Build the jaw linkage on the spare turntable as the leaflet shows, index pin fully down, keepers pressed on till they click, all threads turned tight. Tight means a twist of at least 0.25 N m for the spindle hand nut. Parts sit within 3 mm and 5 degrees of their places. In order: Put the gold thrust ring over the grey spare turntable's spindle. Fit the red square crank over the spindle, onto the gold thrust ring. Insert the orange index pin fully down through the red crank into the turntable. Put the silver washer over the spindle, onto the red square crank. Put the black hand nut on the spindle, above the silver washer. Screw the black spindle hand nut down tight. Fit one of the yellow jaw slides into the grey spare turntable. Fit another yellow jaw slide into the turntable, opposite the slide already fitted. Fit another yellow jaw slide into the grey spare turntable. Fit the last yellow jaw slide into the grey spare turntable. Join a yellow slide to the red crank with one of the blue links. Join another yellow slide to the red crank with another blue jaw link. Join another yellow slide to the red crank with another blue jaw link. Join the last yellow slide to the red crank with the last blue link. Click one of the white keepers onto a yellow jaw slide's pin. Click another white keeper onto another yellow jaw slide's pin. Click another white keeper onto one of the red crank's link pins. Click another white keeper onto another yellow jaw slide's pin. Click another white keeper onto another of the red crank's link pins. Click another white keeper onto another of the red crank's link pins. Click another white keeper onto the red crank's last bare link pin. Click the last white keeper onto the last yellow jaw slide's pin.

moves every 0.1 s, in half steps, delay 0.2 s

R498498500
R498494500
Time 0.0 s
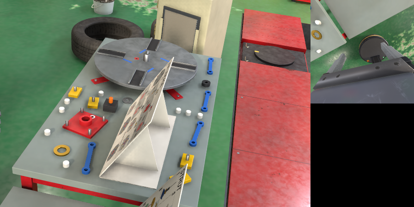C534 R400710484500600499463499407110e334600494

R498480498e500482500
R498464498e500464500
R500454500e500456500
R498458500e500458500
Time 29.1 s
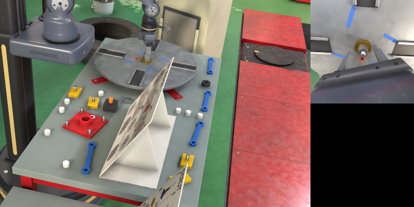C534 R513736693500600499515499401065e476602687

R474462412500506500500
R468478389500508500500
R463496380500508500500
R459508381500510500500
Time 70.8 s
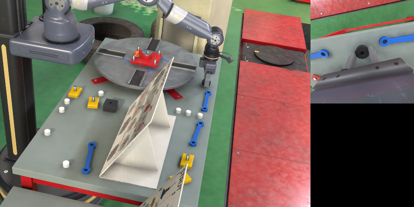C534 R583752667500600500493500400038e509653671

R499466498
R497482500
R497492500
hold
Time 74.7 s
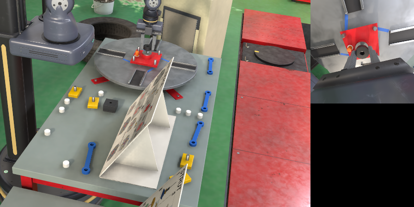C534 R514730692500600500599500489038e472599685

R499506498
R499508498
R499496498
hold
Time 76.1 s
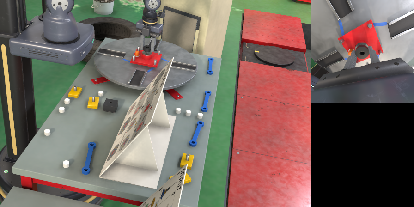C534 R514731692500600500585500448038e473600685

R499502496500592500500
R499502496500592500500
R499502496500594500500
R499502496500594500500
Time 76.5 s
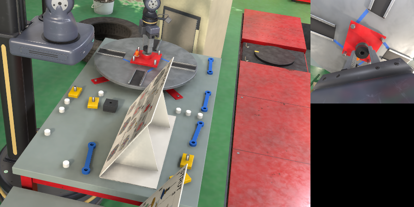C534 R514731692500600500533500406038e473600685

R499502496500592500500
R499500496500594500500
R499502496500592500500
R499502496500592500500
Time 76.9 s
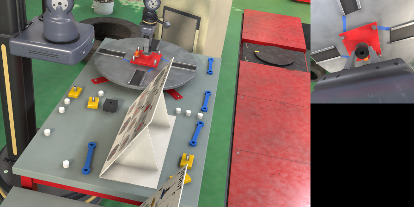C534 R514731692500600500464500407038e473600685

R501502494500594500500
R501500494500592500500
R501500494500592500500
R498502494502592499500
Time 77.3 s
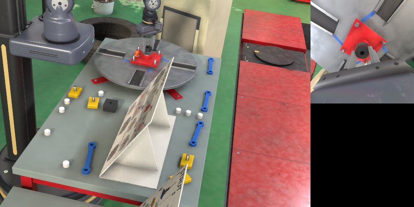C534 R514731692500600499413500451038e473600685

R498502494502594499500
R498502494500592500500
R498502494500592500500
R498500494500592500500
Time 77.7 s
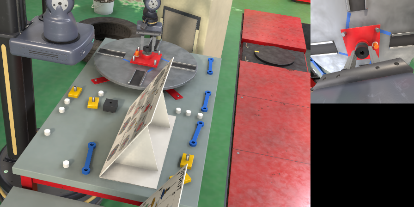C534 R514731693500600500402500519038e473600685

R498502494500592500500
R498502494500594500500
R498502494500584500500
R498502494500546500500
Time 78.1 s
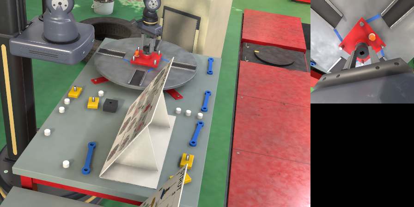C534 R514731692500600500443500582038e473600685

hold
hold
R499498498500500500500
hold
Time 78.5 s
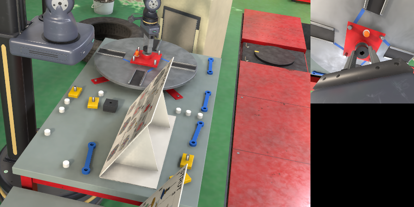C534 R514731692500600500461500592038e473600685

hold
hold
hold
R499498498500500500500
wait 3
R499498498500500500510
hold
hold
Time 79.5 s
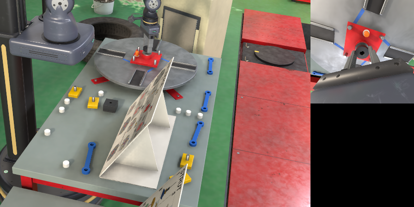C534 R514731692500600499462500592038e473600685

hold
R499500498500480500500
R497502497500434500500
R496502495500398500500
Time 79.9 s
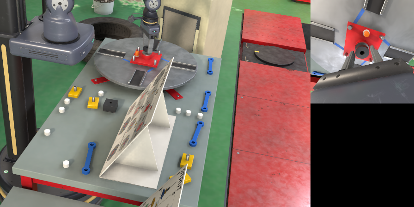C534 R514731692500600499460501592048e473600685

R497500497500386500500
R499498498500382500500
R499498498500380500500
R499500498500382500500
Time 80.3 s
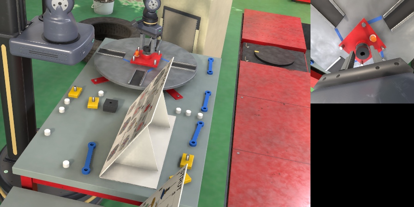C534 R514732692500600499409500541048e473600685

R499500498500382500500
R499500498500382500500
R497498500500382500500
R497498500500380500500
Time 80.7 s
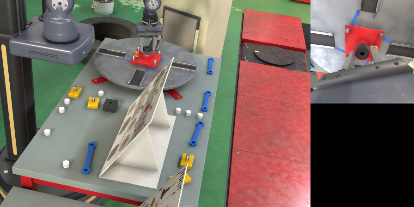C534 R514732692500600499411500455048e473600685

R499498498500380500500
R499500498500382500500
R499500498500384500500
R499500498500382500500
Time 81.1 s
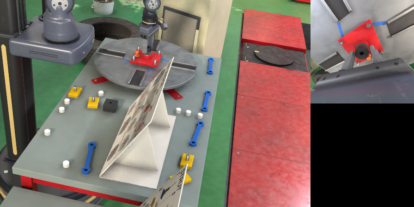C534 R514732692500600500479500402048e473600685

R499498498500380500500
R499498498500382500500
R499498498499380498500
R499500498499382498500
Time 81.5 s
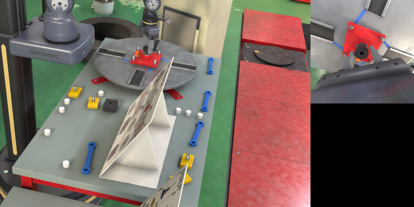C534 R514732692500600500562500421048e473600685

R497500500500384500500
R497498500500380500500
R499498498500382500500
R499498498500380500500
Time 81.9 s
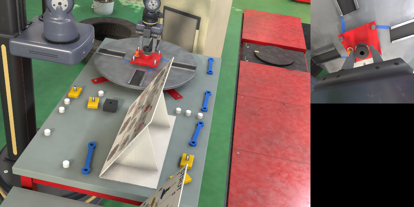C534 R514732692500600500600500509048e473600685

R499500498499382498500
R499500498499380498500
R499498498500380500500
R499498498500400500460
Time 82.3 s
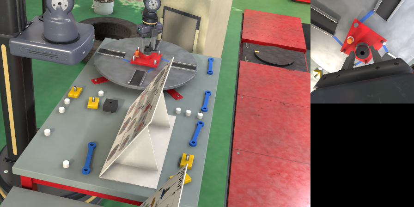C534 R514732692500600499565500576048e473600685

R499498498500444500460
R497500500500484500460
R497500497500498500461
hold
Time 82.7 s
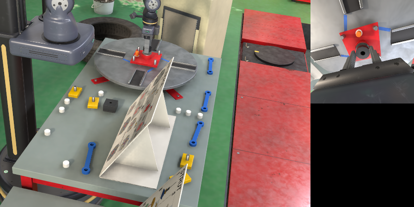C534 R514732692500600499512501599038e473600685

hold
R497500497500502500500
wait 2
R497500497500550500500
R497500497500600500500
R497500497500620500500
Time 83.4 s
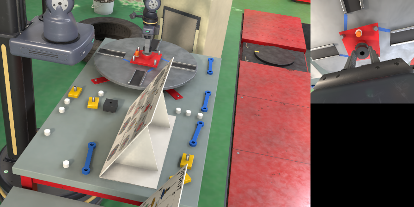C534 R514732692500600500525500597038e473600685

R497500497500620500500
R497500497500620500500
R497500497500620500500
R497500497502622499500
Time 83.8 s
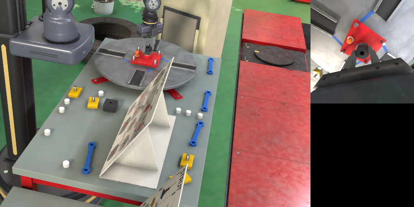C534 R514732692500600499590500543038e473600685

R497500497502620499500
R497500497502618499500
R499500498502618499500
R500500497500622500500
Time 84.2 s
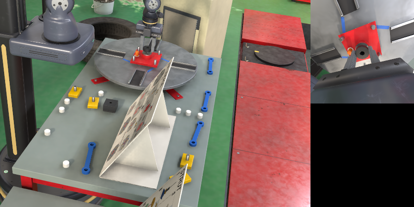C534 R514732692500600499590500457038e473600685

R500500497500620500500
R500500497502620499500
R500500497502620499500
R499500496500618500500
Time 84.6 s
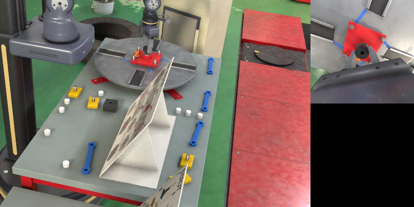C534 R514732692500600500523500403038e473600685

R499500496500620500500
R499500496500622500500
R499500496500618500500
R499500496500618500500
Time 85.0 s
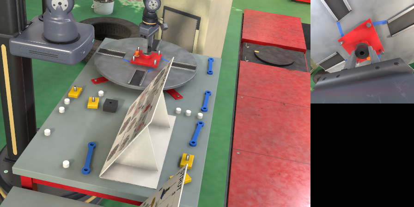C534 R514732692500600500438500421038e474600685

R499500496500620500500
R499500496500620500500
R499500496500618500500
R498500494500618500500
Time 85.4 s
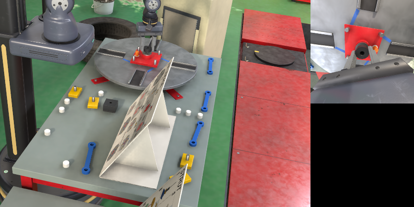C534 R514732693500600500400500498038e474600685

R498500494500618500500
R498500494500618500500
R498500494500612500500
R498500494500570500500
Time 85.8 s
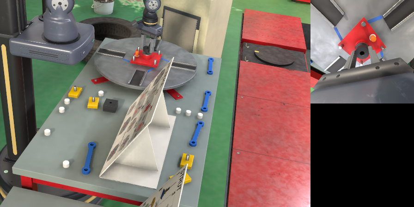C534 R514732692500600500434500575038e474600685

R496500495500526500500
hold
hold
R499498498500500500500
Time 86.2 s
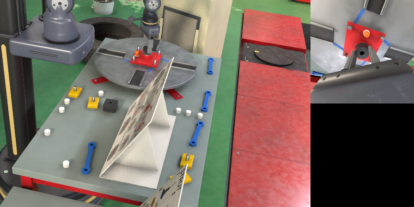C534 R514732692500600500461500592038e474600685

hold
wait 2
R499498498500500500510
hold
hold
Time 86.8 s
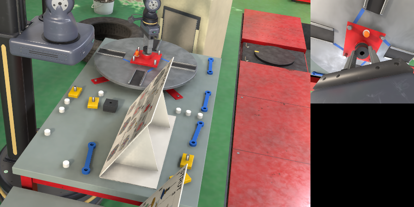C534 R514732692500600500462500592044e474600685

hold
R499500498500496500500
R497500497500458500500
R496500495500412500500
R497500497500388500500
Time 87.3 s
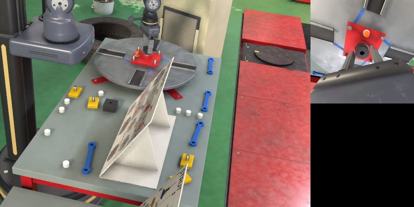C534 R514732692500600500451500587048e474600685

R499498498500382500500
R499498498500380500500
R499498498500382500500
R499500498500380500500
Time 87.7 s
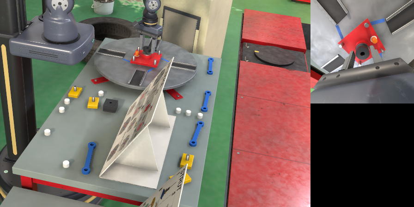C534 R514732692500600499405500531048e474600685

R499500498500382500500
R499500498500382500500
R499498498500380500500
R499498498500382500500
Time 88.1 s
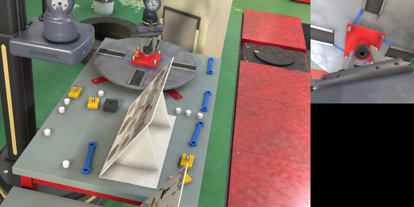C534 R514732692500600499416499445048e474600685

R497498500500380500500
R497500500500380500500
R499500498500382500500
R499500498500382500500
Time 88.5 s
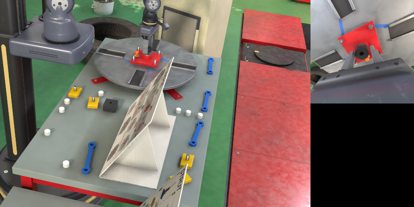C534 R514732692500600499490499401048e474600685

R499498498500380500500
R499498498500380500500
R499498498500384500500
R499500498500384500500
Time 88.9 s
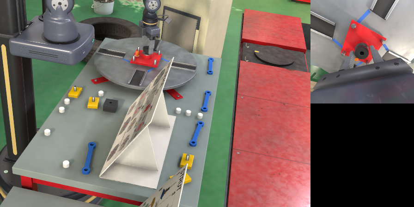C534 R514732692500600500571500430048e474600685

R499500498500380500500
R499498498499380498500
R499498498499382498500
R497498500500384500500
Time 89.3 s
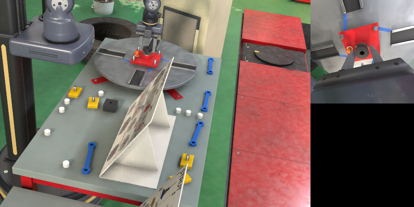C534 R514732692500600500599500510048e474600685

R499500498500382500500
R499500498500380500500
R499498498500384500460
R499498498500422500460
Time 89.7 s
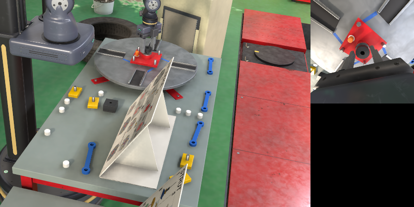C534 R514732692500600499555500583048e474600685

R499498498500468500460
R495500497500494500490
R495500497500500500490
R495500497500500500490
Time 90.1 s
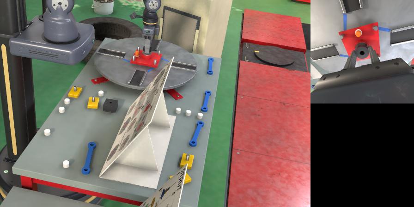C534 R514732692500600500512500599038e474600685

hold
hold
R496500495500502500500
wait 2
R495500497500550500500
R495500497500600500500
R495500497501620502500
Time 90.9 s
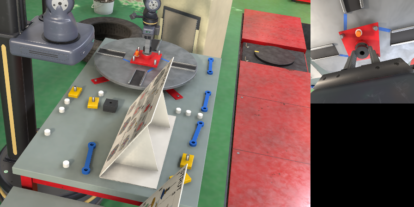C534 R514732692500600500515500599038e474600685

R495500497501620502500
R496500498500620500500
R496500498500622500500
R497500497502622499500
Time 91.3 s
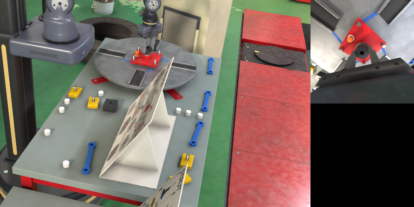C534 R514732692500600499585500552038e474600685

R499500498502618499500
R499500498502618499500
R499500498502618499500
R499500498502618499500
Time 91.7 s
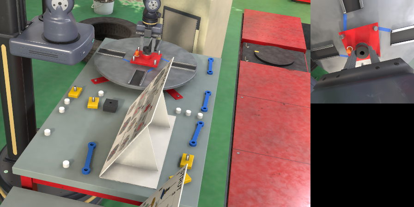C534 R514732692500600499594500466038e474600685

R500500497502620499500
R500500497502618499500
R500500497502620499500
R502500496502618499500
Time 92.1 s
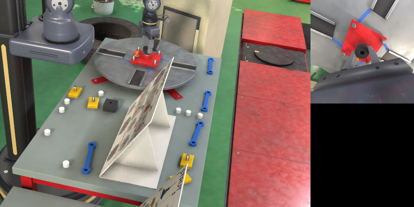C534 R513732692500600499533500406038e474600685

R502500496502618499500
R502500496500620500500
R501500494500620500500
R501500494499618498500
